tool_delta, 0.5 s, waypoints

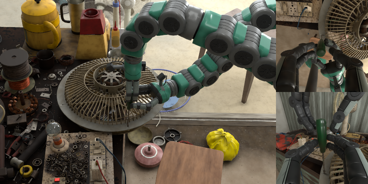R 4 976 1016, -87 -3 -49, -49 -3 87, 18, tips 0 -17 145, 12 18 147, -12 18 146. L -1 932 1015, -4 100 1, -8 -1 100, 33, tips 0 26 146, 12 -25 146, -12 -25 146. Camera 1163, 2 67 74, 100 -3 0

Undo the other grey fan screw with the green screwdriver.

R500500500500500500485t500516494i500487495m500487495 L498498500500500630499t500500500i500500500m500500500
